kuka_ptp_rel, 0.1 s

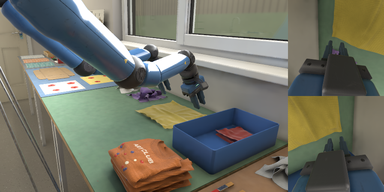R joints -19 44 51 -9 -70 -70, 748 -26 862, 45 -1 -89, 89 0 45, 25. L joints 0 38 64 0 -75 -90, 749 214 863, 45 0 -89, -89 0 -45, 25. Torso joints 638. Base. Camera 41 -688 1209, 51 80 -32, 84 -54 0

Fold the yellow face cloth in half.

R: PTP_REL {A1 0.02, A2 0.68, A3 -0.06, A4 0.87, A5 -2.56, A6 -0.30}
R: GRIP(28.7)
L: PTP_REL {A1 -0.04, A2 0.16, A3 0.57, A4 0.11, A5 -2.24, A6 0.06}
L: GRIP(28.7)
